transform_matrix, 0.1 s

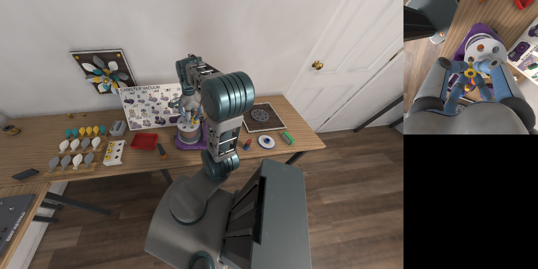R 205 -368 264, 0 0 -100, 25 -97 0, 22, tips 0 -20 157, 19 0 158, 0 21 157, -21 0 157. Base. Head -69 52. Camera -33 93 778, 22 -57 -79, -93 -36 0
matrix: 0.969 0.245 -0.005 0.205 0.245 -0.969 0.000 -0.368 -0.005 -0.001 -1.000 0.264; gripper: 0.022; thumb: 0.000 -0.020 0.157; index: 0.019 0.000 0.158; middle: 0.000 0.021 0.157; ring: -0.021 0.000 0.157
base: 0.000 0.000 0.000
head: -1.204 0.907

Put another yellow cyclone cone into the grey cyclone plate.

matrix: 0.970 0.245 -0.005 0.206 0.245 -0.970 0.000 -0.369 -0.005 -0.001 -1.000 0.249; gripper: 0.007; thumb: 0.000 -0.011 0.153; index: 0.003 0.000 0.149; middle: 0.000 0.006 0.150; ring: -0.006 0.000 0.150
